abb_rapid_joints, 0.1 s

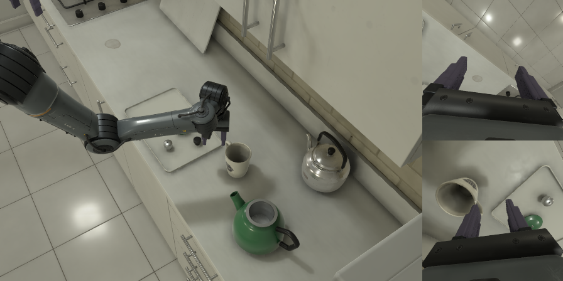R joints 20 5 53 82 -58 -106 -19, 423 -521 151, 0 0 -100, -42 91 0, 50. L joints 112 42 -120 102 -72 13 147, 498 262 361, 0 0 -100, 0 100 0, 94. Torso joints 772. Base. Camera -327 -910 1215, 55 29 -78, 47 -88 0
T_ROB_R: MoveAbsJ [20.5,5.0,53.1,82.3,-58.3,-106.0,-19.4], vmax, fine, tool0;
T_ROB_R: g_MoveTo 49.9;
T_ROB_L: MoveAbsJ [112.5,41.9,-120.4,101.6,-72.1,13.2,147.4], vmax, fine, tool0;
T_ROB_L: g_MoveTo 94.0;
Set_torso [771.9];
Set_base [0.0,0.0,0.0];

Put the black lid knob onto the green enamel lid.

T_ROB_R: MoveAbsJ [19.1,5.1,43.3,78.8,-58.0,-101.4,-16.4], vmax, fine, tool0;
